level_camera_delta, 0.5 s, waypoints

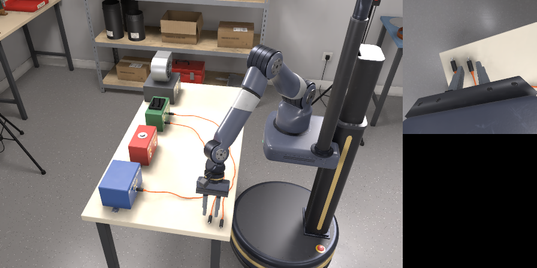R 39 989 818, -7 91 -42, -99 0 17, 30. Camera 1824, 0 62 79, 100 -1 0

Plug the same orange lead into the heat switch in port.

R499521498500499501500
